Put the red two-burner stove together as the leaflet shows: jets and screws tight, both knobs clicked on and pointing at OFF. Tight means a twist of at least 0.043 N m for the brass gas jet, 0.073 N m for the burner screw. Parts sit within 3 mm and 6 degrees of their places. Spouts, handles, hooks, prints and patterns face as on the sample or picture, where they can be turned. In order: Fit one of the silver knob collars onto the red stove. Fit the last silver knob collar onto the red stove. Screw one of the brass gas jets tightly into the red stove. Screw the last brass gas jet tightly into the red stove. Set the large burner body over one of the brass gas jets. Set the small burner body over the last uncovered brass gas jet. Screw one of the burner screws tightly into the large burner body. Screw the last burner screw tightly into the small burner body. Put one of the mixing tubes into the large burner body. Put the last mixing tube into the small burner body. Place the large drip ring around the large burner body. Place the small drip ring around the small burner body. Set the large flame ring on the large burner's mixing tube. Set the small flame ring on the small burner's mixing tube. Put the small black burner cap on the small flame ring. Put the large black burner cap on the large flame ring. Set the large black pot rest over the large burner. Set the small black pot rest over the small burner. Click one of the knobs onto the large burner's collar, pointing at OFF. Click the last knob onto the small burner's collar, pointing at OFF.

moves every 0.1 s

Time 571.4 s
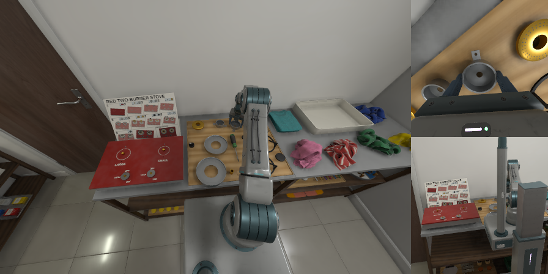C551 R554688428500600501591500459076e542581354

R498483499
R494465498
R482454493500498500500
R468458486499497500500
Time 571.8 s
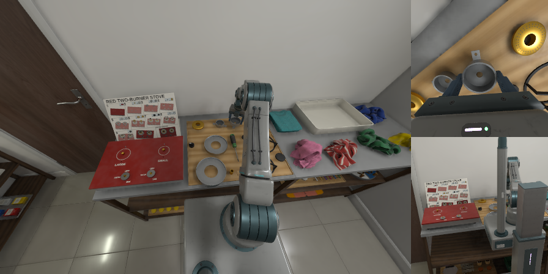C551 R551677426500600501592500460076e540573351

R451468480499496500500
R440479475500496500500e474469481
R434489473500496500500
R434493472500496500500
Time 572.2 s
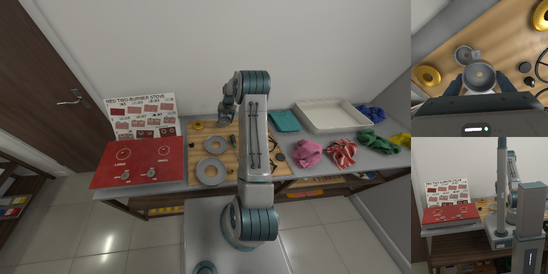C551 R528667417500600501594500465076e530559343

R433495472499495500500
R433495472499495500500
R433495473499495500500
R433495473500495501500
